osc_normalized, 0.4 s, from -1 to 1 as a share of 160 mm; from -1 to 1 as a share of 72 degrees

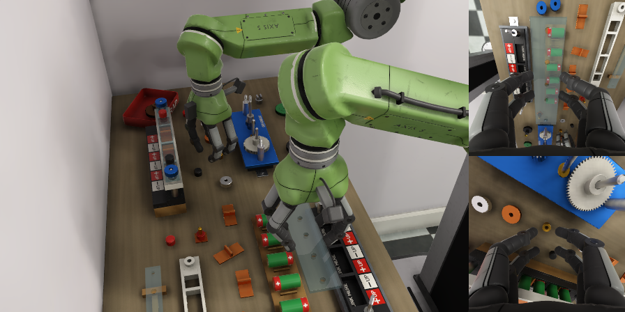R 521 -181 37, 0 0 -100, -50 87 0, 27, tips 19 -22 147, 18 21 146, -18 21 146, -18 -21 146. L 426 166 150, -1 0 -100, 100 0 -1, 38, tips 18 27 146, 18 -28 147, -18 -27 146, -18 27 146. Base. Camera 587 585 683, -11 -74 -66, -98 17 -3

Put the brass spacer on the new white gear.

[0.007, 0.001, -0.111, 0.000, 0.000, 0.000, 0.61, 0.000, 0.004, -0.008, 0.000, -0.008, 0.001, 0.000, -0.008, -0.001, 0.000, 0.009, -0.001, 0.000, 0.000, 0.000, 0.000, 0.000, 0.000, 0.63, 0.000, 0.000, 0.000, 0.000, 0.000, 0.000, 0.000, 0.000, 0.000, 0.000, 0.000, 0.000, 0.000, 0.000, 0.000]
